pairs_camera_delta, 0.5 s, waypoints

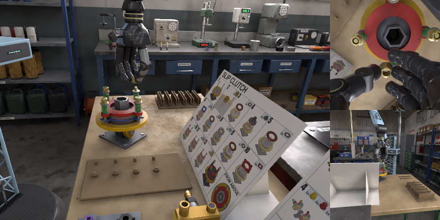R -106 -120 818, -4 91 41, -75 -29 59, 14, tips 0 -18 176, 30 12 177, 0 20 179, -30 12 177. Base. Camera 1308, 4 -91 -41

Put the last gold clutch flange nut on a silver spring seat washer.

position x=+2 y=-12 z=+36 rotation rx=+0.8 ry=-11.5 rz=-5.4 grip=-14 thumb thumb_x=+0 thumb_y=+6 thumb_z=-2 index index_x=+0 index_y=+0 index_z=+0 middle middle_x=+0 middle_y=-10 middle_z=-3 ring ring_x=+0 ring_y=-1 ring_z=-1 | base forward=+0 left=+0 turn_left=-0.1
